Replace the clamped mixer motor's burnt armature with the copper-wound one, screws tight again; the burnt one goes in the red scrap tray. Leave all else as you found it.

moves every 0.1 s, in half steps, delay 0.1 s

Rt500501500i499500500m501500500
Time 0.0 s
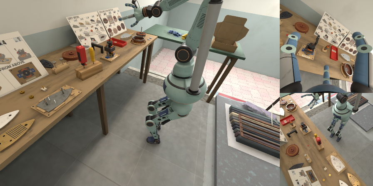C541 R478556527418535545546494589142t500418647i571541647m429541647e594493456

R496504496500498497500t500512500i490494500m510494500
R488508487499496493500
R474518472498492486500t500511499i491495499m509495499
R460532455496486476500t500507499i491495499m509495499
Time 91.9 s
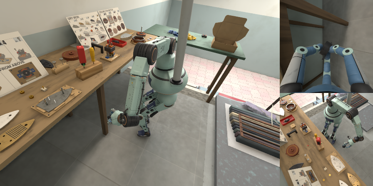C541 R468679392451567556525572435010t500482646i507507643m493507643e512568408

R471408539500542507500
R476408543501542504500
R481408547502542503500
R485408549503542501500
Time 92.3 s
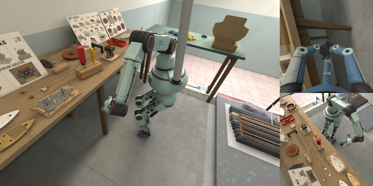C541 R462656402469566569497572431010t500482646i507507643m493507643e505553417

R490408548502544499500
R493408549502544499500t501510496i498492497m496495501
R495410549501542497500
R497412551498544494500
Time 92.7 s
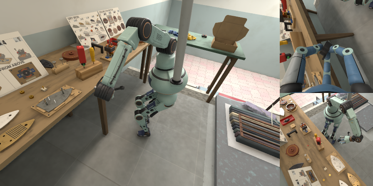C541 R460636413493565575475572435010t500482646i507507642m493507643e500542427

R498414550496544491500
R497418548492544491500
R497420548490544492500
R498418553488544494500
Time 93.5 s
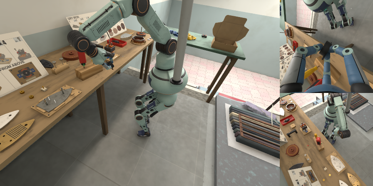C541 R462600435545574550445567451010t500481646i507506642m493507643e497520456

R514440563486542487500
R514454556488542486500
R513468550488542486500
R512482542487542485500
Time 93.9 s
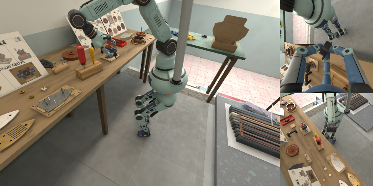C541 R465589446562573528437568461010t500481646i507506642m493507643e499514467

R510492535486542483500
R506496530487542485500
R505498528487540485500
R504498527487538485500t501511495
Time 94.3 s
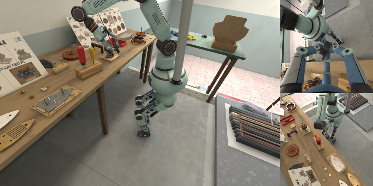C541 R467586454574567499435572475010t500481646i507506642m493507643e499512477

R503498525487540485500
R499496523488540486500
R496494522488540486500
R494494523488538486500
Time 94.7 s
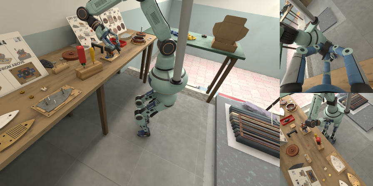C541 R468586458576557470437577487010t500481646i507506642m493507643e498511485

R493494522486538487500
R490492524486538487500
R488492525488536489500
R485492525488536489500
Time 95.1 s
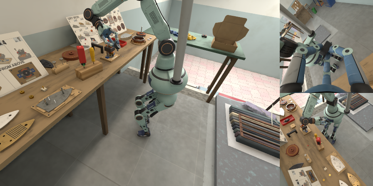C541 R466584462568546443443582497010t500481646i507506642m493507643e498511492

R484492523489534491500
R490496517494520495500
hold
hold
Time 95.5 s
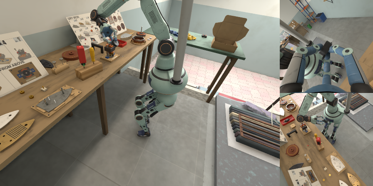C541 R463582467555536425448585503010t500481646i507506642m493507643e499511497

R499500498500500500500
R498498501499502498500
R494498512495512496500
R488498521493522493500
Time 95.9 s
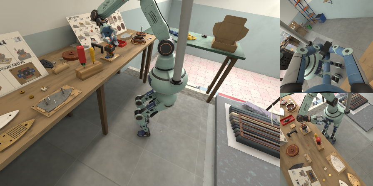C541 R463582467555536425449586503010t500481646i507506642m493507643e499511497

R488498518494520495500t501511495i499493498m495495501
R494500512495514496500
R496500505
hold
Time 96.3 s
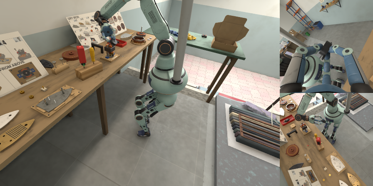C541 R460581470545530416453588506010t500481646i507506642m493507643e499511501

hold
hold
R502500510504504499500
R504500527509508499500
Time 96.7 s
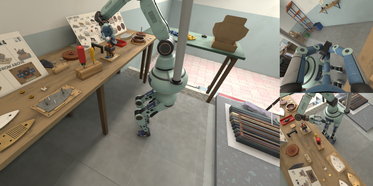C541 R460581470545530416453588506010t500481646i507506643m493507643e499512501

R504500551517512496500
R505500570523518494500
R505502581528526495500
R507502588528530495500
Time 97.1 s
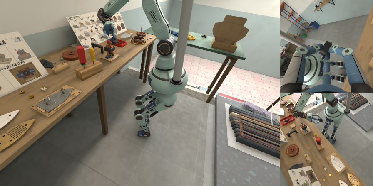C541 R461582480538539416457588521010t500481646i507506643m493507643e503509504

R509504586528530495500
R507506583527532493500
R504506580524534496500
R507508580522536497500
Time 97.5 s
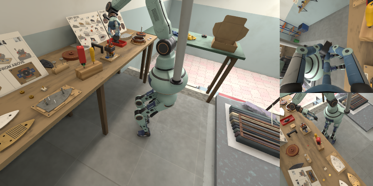C541 R462583499520554418468582547010t500481646i507506643m493507643e511505507

R508510578519538496500
R506510576518538497500
R505512574513540498500
R506514571512540499500
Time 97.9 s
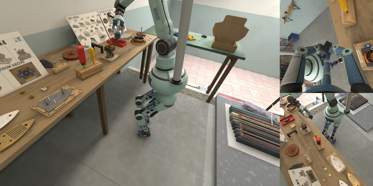C541 R462585517498566425487575565010t500481646i507506643m493507643e517503509

R507518573510540500500
R506518571507540500500
R506520571504542502500
R505524570502542503500
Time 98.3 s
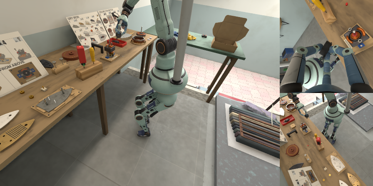C541 R463589533476570433508570571010t500481646i507506643m492507643e520502513

R505528570501542504500
R505530567496540505500
R505534567493540507500
R505540567491540508500
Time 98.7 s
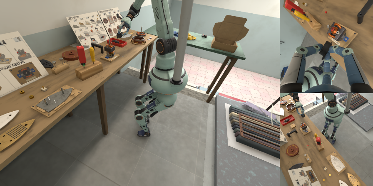C541 R464596551452568444530572562010t500481646i507506643m492507643e522504521

R506546564490540510500
R505552560488540511500
R504560555485538510500
R504566551484536511500
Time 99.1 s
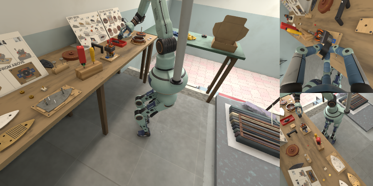C541 R464605563434560454539579547010t500481646i507506643m492507643e522508530

R504574541481534515500
R503582532480532516500
R503584522480530516500
R502582510480526514500
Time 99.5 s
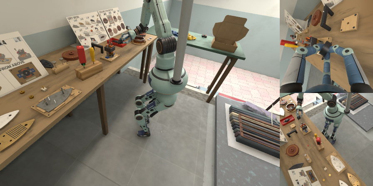C541 R465620573418547466540588524010t500481646i507506643m492507643e521519546

R499568503488516508500
R500554500
R500538500
R500524500500500500500
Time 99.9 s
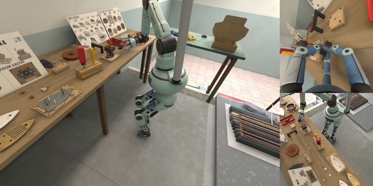C541 R465635575412538472536593511010t500481646i507506643m492507643e519532557

R499518498
R499514498
R500508500i500493498
hold
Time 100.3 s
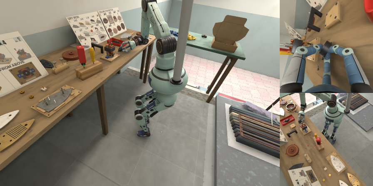C541 R465640575412538472536593511010t500481646i507506642m492507643e518536559

hold
hold
Rt501510495i499496498m498498500
Rt500505498i500497499
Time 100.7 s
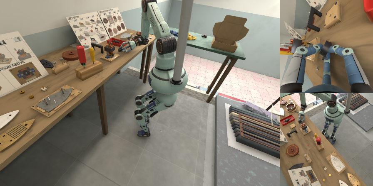C541 R465640575412538472536593511010t500481646i507506642m492507643e518536560

Rt500499500i501500500m499500500
Rt500497500i502501500m498501500
R500500500t500497500i503501500m497501500
hold
